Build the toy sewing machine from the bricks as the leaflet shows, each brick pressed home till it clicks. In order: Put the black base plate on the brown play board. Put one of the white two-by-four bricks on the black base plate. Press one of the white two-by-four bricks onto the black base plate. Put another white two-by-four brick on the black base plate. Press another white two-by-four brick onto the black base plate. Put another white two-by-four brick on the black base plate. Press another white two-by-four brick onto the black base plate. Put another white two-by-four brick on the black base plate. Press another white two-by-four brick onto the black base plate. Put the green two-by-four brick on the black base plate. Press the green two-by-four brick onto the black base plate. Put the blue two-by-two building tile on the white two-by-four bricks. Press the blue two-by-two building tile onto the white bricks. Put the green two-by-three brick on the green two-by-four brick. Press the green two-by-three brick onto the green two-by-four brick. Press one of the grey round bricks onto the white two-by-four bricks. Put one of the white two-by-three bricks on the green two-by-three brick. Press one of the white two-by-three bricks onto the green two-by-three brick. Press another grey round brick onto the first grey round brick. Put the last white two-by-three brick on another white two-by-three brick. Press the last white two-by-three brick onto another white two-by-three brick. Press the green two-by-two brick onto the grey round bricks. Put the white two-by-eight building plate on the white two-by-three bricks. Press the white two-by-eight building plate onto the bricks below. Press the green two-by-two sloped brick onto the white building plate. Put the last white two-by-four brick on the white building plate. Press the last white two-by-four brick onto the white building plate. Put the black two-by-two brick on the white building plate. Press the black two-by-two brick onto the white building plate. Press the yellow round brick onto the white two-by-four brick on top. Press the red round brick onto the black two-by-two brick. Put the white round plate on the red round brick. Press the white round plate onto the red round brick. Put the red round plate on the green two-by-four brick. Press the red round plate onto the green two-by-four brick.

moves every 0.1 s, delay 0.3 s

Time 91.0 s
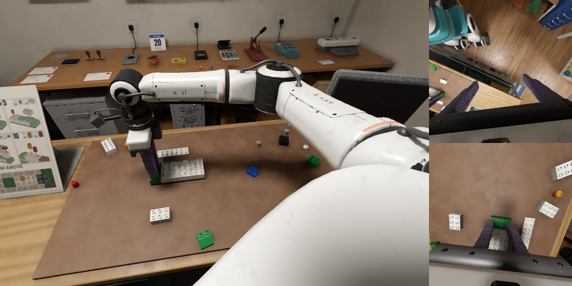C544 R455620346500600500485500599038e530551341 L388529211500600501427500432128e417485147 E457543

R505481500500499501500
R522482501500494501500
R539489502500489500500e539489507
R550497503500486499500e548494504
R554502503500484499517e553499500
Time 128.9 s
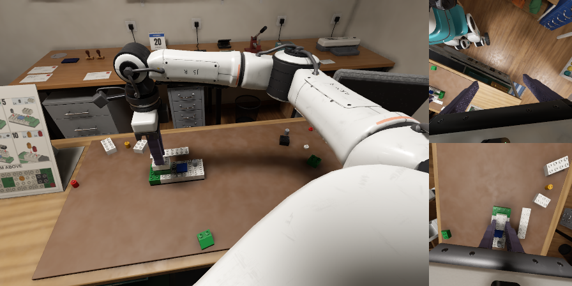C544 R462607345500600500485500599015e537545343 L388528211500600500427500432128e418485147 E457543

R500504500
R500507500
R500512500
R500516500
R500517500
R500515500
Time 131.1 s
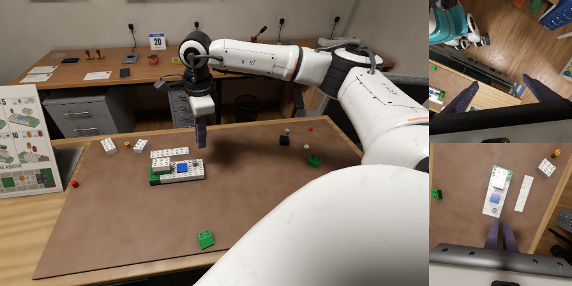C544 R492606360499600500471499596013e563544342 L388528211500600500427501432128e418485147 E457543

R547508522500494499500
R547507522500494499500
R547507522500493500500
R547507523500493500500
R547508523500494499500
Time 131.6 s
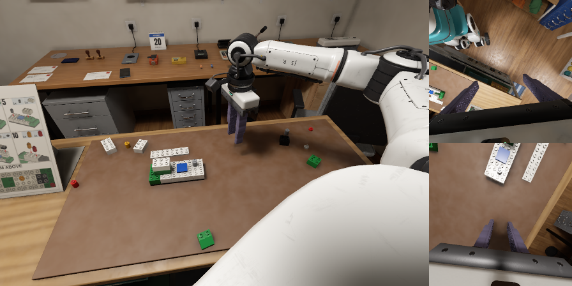C544 R521611374500600500457500591039e585543334 L388528211500600500427501432128e418485147 E457543

R547508522500494499500
R548507522500493500500
R547507522501493500500
R546507522501493499500
R543507520500494499500
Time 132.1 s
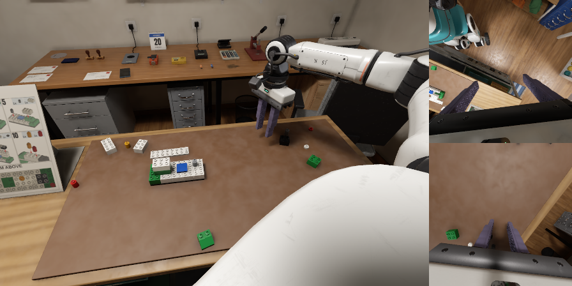C544 R544614385500600499447500585039e593542329 L388528211500600500427501432128e418485147 E457543

R532505515500496500500
R520503509501497500500
R510501505
hold
R500500500500500499500
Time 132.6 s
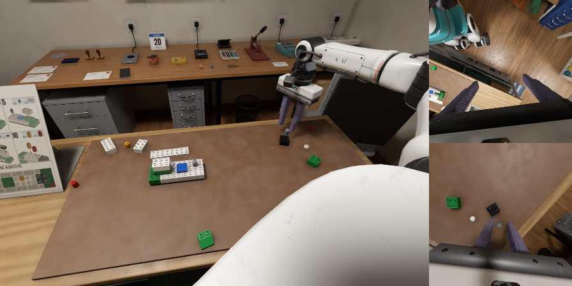C544 R566618396499600500438500579039e596542327 L388528211500600500427500432128e418485147 E457543

R499500500
hold
R500501500
R500507500
R499513500
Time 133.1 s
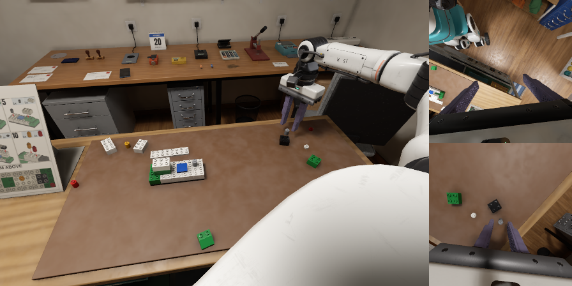C544 R567618396500600500438500578039e596542327 L388528211500600500427500432128e418485147 E457543

R499515500
R500514500
R500509499
hold
hold
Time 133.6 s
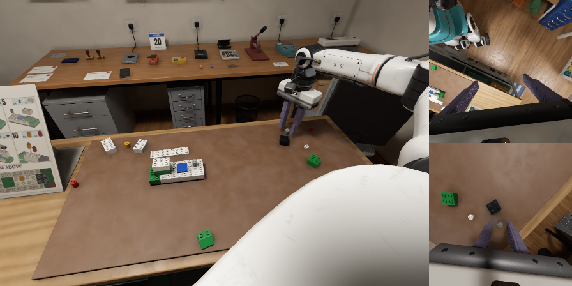C544 R567624396500600500438500579039e595543328 L388528211500600500427500432128e418485147 E457543

R501500500500500500462
hold
hold
hold
hold
hold
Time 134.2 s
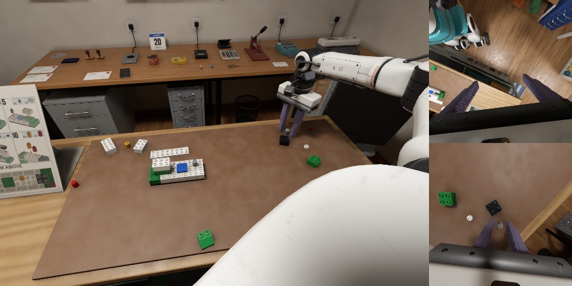C544 R567625396500600500438500578039e595543328 L388528211500600500427500432128e418485147 E457543

hold
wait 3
R499491500
R497482499
R487474493500502500500
R474471487500505500500
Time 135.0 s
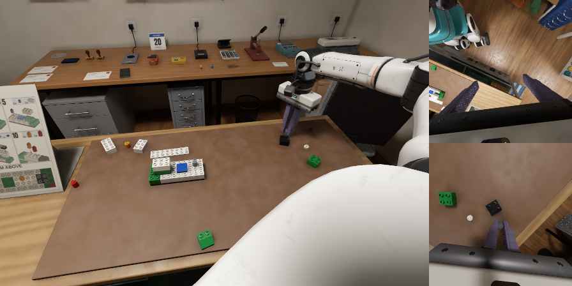C544 R567625396500600500438500579015e595543328 L388528211500600500427500432128e418485147 E457543

R463479480500507500500
R455489476499508500500
R452495474499509500500e494499506
R451497474499509501500e490499509
R451497474500509501500e488501509
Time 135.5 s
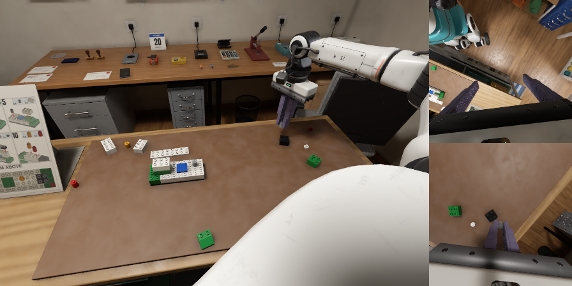C544 R557613391500600501443499582015e597541327 L388528211500600500427500432128e418485147 E457543

R451496474500509501500e484501512
R451496474499508501500
R451496474499508501500
R452496474500509500500
R452496474500509500500
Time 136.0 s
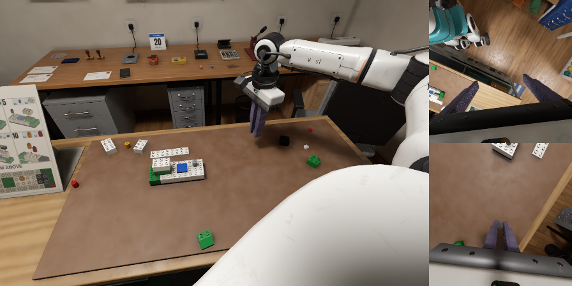C544 R530610376500600501458500591015e591541331 L388529211500600500427500432128e418485147 E457543

R451496475500509501500
R452496475500509501500
R453496475500508501500
R456498476499507500500
R470505484499506500500
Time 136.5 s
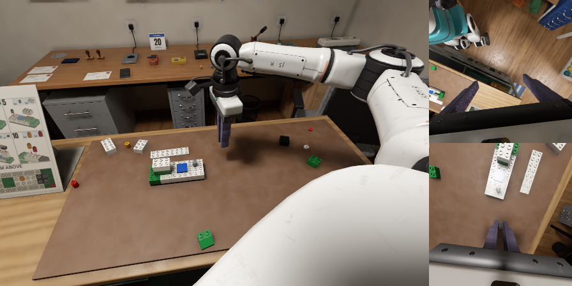C544 R501608360500600500475500597015e571544340 L388529211500600500427500432128e418485147 E457543

R485511492
R495509497500501501500
hold
hold
hold
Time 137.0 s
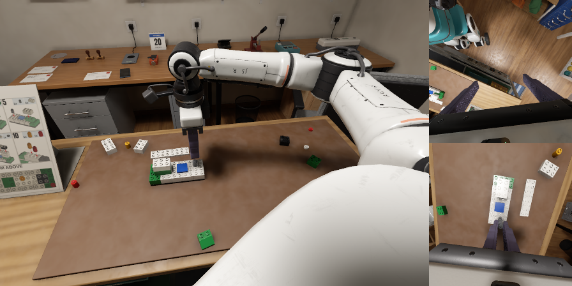C544 R485610351500600500485500599015e559546342 L388529211500600500427500432128e418485147 E457543

R501503500
R501506500
R501507500
R500506500
R501503500
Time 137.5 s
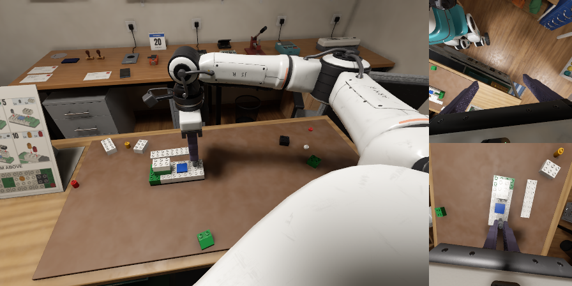C544 R485611351500600500485500599015e560547342 L388529211500600500427500432128e418485147 E457543

R502501500
R501500501
R499501502
R498501501
R498501499
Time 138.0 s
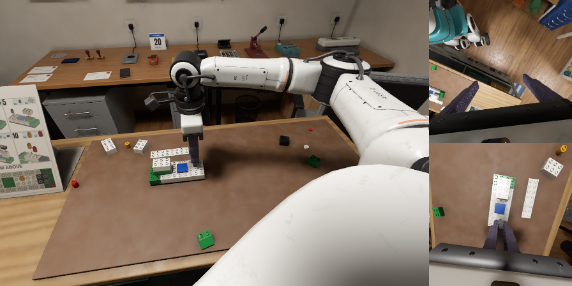C544 R485613351499600500485500599015e560547342 L388529211500600500427500432128e418485147 E457543

R499501498
R500501498
R501501499
R501501501
hold
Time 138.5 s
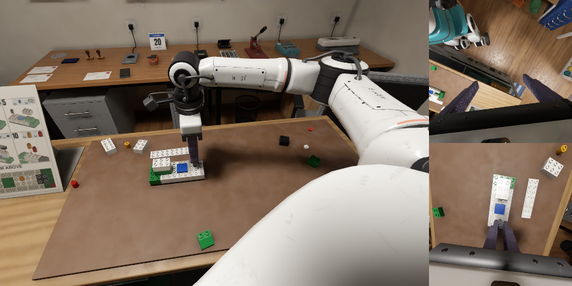C544 R485613351500600500485500599015e559547342 L388529211500600500427500432128e418485147 E457543

R500503501
R500506501
R500507501
R500506501
hold
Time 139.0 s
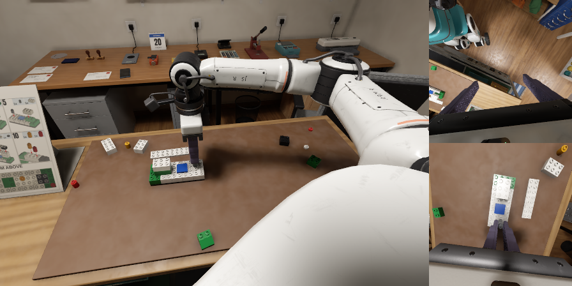C544 R485614351500600500485500599015e560547342 L388529211500600500427500432128e418485147 E457543

hold
R500503501
R501501501500500500514e502497500
Re502497500
hold
R500501500
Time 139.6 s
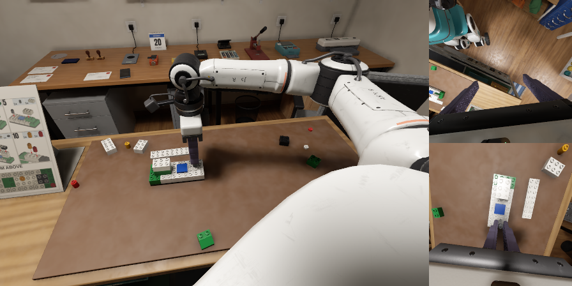C544 R485614351500600499485500599015e560547342 L388529211500600500427500432128e418485147 E457543

hold
hold
R500498500
R500492500
R499484501
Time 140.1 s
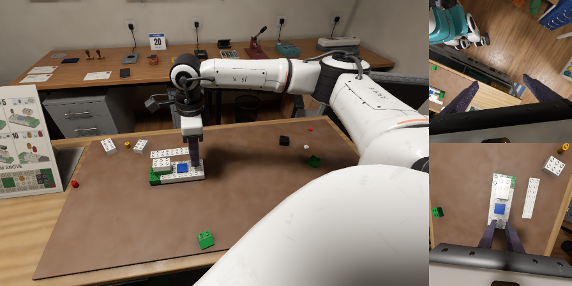C544 R485614351500600500485500599029e560547342 L388529211500600500427500432128e418485147 E457543

R499477505500497500500
R499475511500493500500
R499484518500488500500
R498494523500484500500
R498501525500482499500
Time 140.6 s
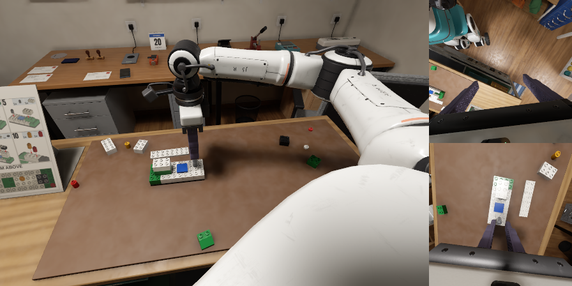C544 R485605353499600500480500598029e559544343 L388529211500600500427500432128e418485147 E457543

R498504525501482500515
R498506525501482500500
R498506525500481500500
R498506525500481500500
R498506526501482500500
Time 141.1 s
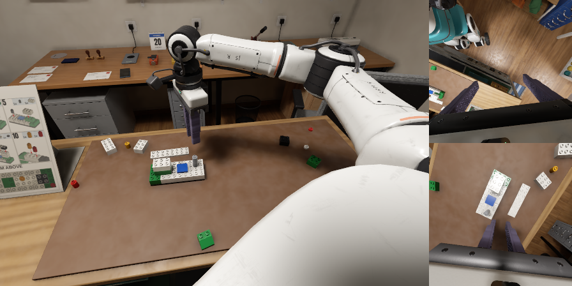C544 R484605367500600500450500586041e555544343 L388529211500600500427500432128e418485147 E457543

R498506526501482500500
R498506525501482500500
R498505525501482500500
R497505524501482500500
R498505522501484500500
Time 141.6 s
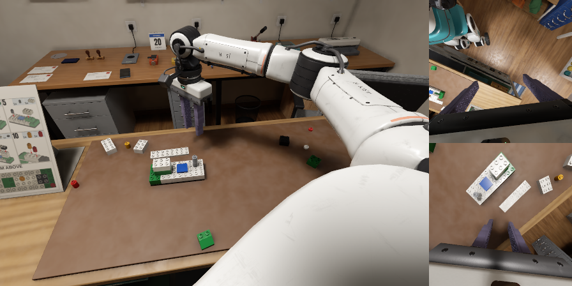C544 R482608381500600499423501564044e547544343 L388529211500600500427500432128e418485147 E457543

R499504517501488500500
R499502510500493500500
hold
R500500500501500500500
hold
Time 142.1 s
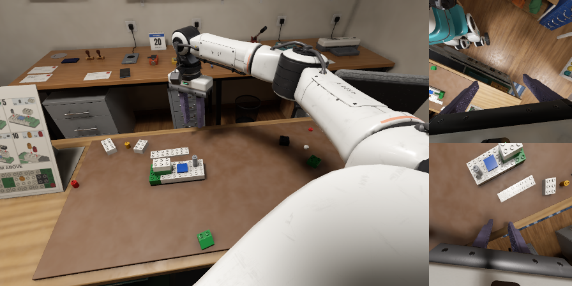C544 R482611390500600499410500543044e540544343 L388529211500600500427500432128e418485147 E457543

hold
B500500501
B500500510
B500500527
R498499499 L500500499 B500500544
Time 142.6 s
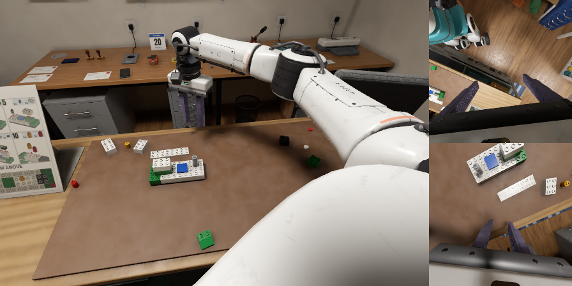C544 R481611391500600500409500542044e540544343 L388529211500600500427500432128e418485147 E457543

L499500498 B500500556
B500500560
R500500500 L500500499 B500500557
B500500547
B500500532
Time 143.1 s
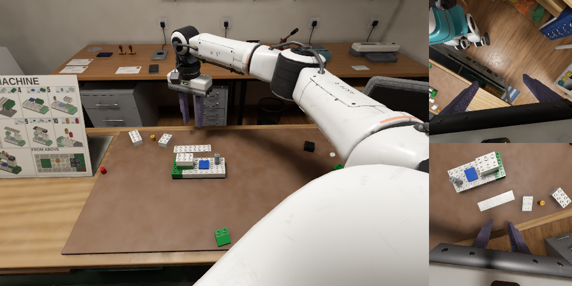C544 R481611390500600500409500542044e542544342 L388529211500600500427500432128e416485149 E457543

R501500501 L500500501 B500500513
R502501501 L501500502
R502501501
L500500501
hold
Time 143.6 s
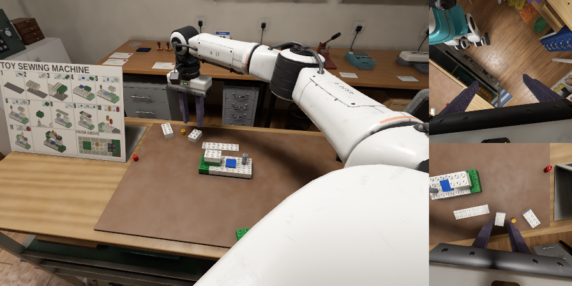C544 R481611391500600500409500542044e539544343 L388529211500600501427501432128e418486147 E457543

hold
hold
hold
R499507500
R499515500
R499518500
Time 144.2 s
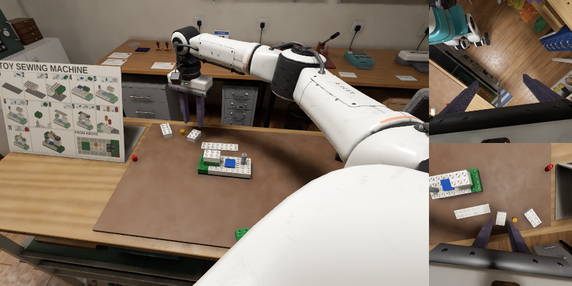C544 R481611390500600500409500542044e539544343 L388529211500600500427500432128e418485147 E457543

R499516500
R499510500
hold
hold
hold
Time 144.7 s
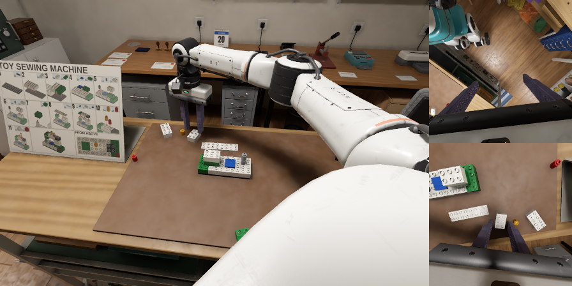C544 R481618391500600500409500542044e538548343 L388529211500600500427500432128e418485147 E457543

R500506499
R499513498500499500500
R500516499
R500514500
R500508500
hold
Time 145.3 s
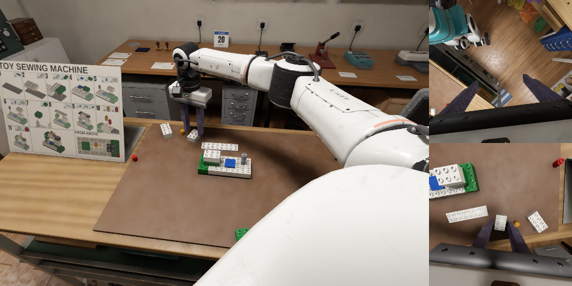C544 R481621390500600500409500542044e538549342 L388529211500600500427500432128e418485147 E457543

hold
R500500500500500500460
R500500500500500500460
R500500500500500500460
R500500500500500500460
R500500500500500500490
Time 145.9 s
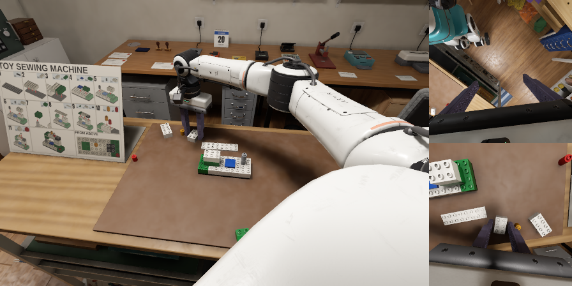C544 R481625390500600500409500541044e538550342 L388529211500600500427500432128e418485147 E457543

R500500500500500500490
R500500500500500500490
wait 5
R500491500
R500482499500501500500
R502477496500505500500
R504476492500509500500
R506479489500514500500
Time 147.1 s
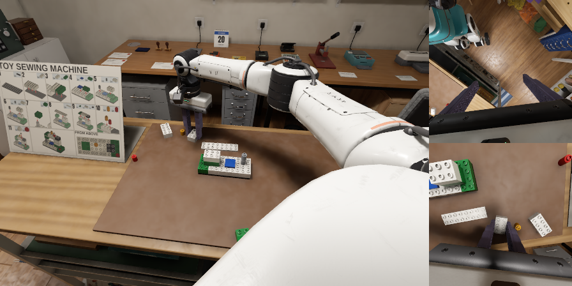C544 R481622390500600500409500541031e539549342 L388529211500600500427500432128e418485147 E457543

R507484485499517500500
R508488482499518500500
R508491481499519500500
R509492481499519500500
R509492481500519500500
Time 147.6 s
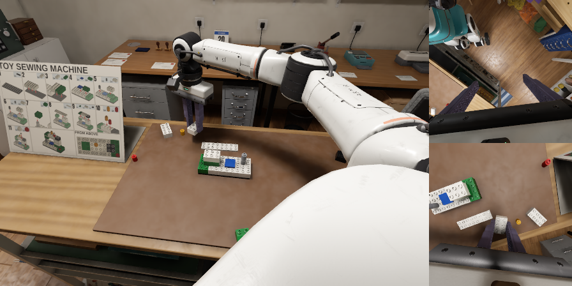C544 R483612385500600500419500559031e546546343 L388529211500600500427500432128e418485147 E457543

R509492481500519500500
R509493480499519500500
R509493480499519500500
R509492480499519500500
R509492481499519500500
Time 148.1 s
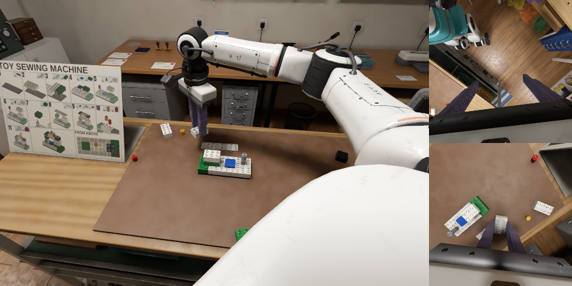C544 R488607374500600501448499586031e558544343 L388529211500600500427500432128e418485147 E457543

R509492481499519500500
R509493480500519500500
R509493480500519500500
R509497481499519500500
R509502482499518500500
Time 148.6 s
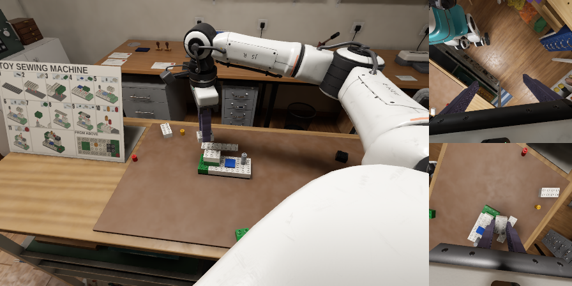C544 R493603363500600500482500598031e566543341 L388529211500600500427500432128e418485147 E457543

R506509488499512500500
R502513495500506500500
R501510499
hold
hold
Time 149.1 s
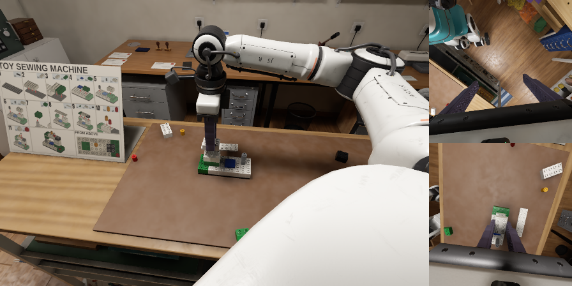C544 R498604354500600500511500599031e571544340 L388529211500600500427500432128e418485147 E457543

hold
R500503500
R500506500
R500507499
R500505500
